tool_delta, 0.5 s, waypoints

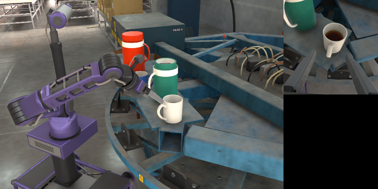R 27 442 891, 53 68 50, 68 0 -73, 65. Camera 573, -1 43 90, 100 3 0

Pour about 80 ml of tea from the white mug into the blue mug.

R471496561484504514467
